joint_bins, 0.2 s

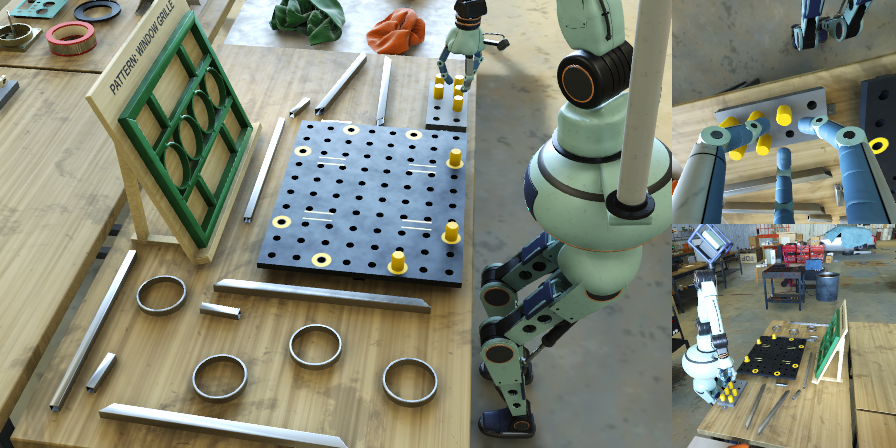R joints 46 14 131 12 30 -103, 232 -255 102, 0 1 -100, 68 73 0, 38, tips 0 -27 147, 24 14 147, -23 14 146. Torso joints 271. Base. Camera 292 1416 1098, 11 -74 -67, -99 -14 -1

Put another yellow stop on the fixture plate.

127 139 130 133 115 124 68 128 128 128 128 128 128 128 128 128 128 128 128 128
